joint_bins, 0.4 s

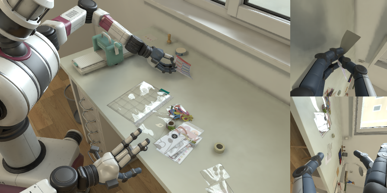R joints 116 76 71 132 -7 17 -92, 636 -182 153, 74 62 -26, 20 17 97, 80, tips 0 -49 145, 23 103 129, 0 48 147, -23 103 129. L joints 113 85 74 116 24 40 75, 683 471 62, 81 11 -57, 56 8 82, 0, tips 0 7 145, 23 3 145, 0 -8 148, -23 -1 145. Torso joints 72. Camera 760 -662 835, -15 74 -65, 98 17 -3

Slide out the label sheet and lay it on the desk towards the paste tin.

128 128 128 128 128 128 128 161 128 128 128 128 128 128 128 128 128 128 128 128 125 126 126 126 118 126 136 0 128 128 128 128 128 128 128 128 128 128 128 128 128
